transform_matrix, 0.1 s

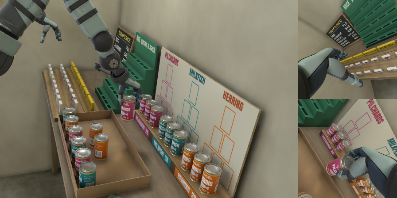R 473 -392 212, -1 -1 -100, 96 -27 0, 46, tips 13 11 104, 19 69 106, 3 69 106, -10 63 102. L 539 177 307, 0 0 -100, -100 0 0, 81, tips 13 10 103, 18 -89 104, 3 -89 105, -11 -90 102. Base. Camera -260 -990 669, 75 52 -42, 61 -79 11
right matrix: 0.271 0.962 -0.005 0.473 0.962 -0.271 -0.008 -0.392 -0.009 -0.003 -1.000 0.212; gripper: 0.046; thumb: 0.013 0.011 0.104; index: 0.019 0.069 0.106; middle: 0.003 0.069 0.106; ring: -0.010 0.063 0.102
left matrix: 0.000 -1.000 -0.002 0.539 -1.000 0.000 0.001 0.177 -0.001 0.002 -1.000 0.307; gripper: 0.081; thumb: 0.013 0.010 0.103; index: 0.018 -0.089 0.104; middle: 0.003 -0.089 0.105; ring: -0.011 -0.090 0.102
base: 0.000 0.000 0.000

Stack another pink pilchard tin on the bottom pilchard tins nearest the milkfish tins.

right matrix: 0.466 0.885 0.003 0.529 0.885 -0.465 -0.012 -0.375 -0.009 0.009 -1.000 0.223; gripper: 0.031; thumb: 0.015 0.034 0.100; index: 0.017 0.055 0.103; middle: 0.004 0.060 0.104
left matrix: 0.000 -1.000 -0.002 0.538 -1.000 0.000 0.000 0.177 0.000 0.002 -1.000 0.307
